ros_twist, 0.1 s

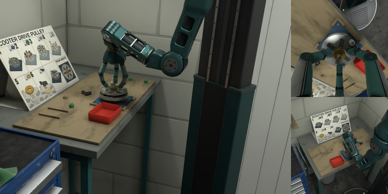R 179 -342 99, 0 0 -100, 76 66 0, 51, tips 0 -34 153, 29 17 153, -29 17 153. Base. Camera 1057 730 594, -66 -66 -37, -72 69 6

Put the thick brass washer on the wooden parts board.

twist: {linear: {x: 0.005, y: 0.001, z: -0.037}, angular: {x: 0.00, y: 0.00, z: 0.00}}
gripper: {position: 0.051}
thumb: {thumb_x: 0.000, thumb_y: 0.000, thumb_z: 0.000}
index: {index_x: 0.000, index_y: 0.000, index_z: 0.000}
middle: {middle_x: 0.000, middle_y: 0.000, middle_z: 0.000}
cmd_vel: {linear: {x: 0.000, y: 0.000}, angular: {z: 0.00}}
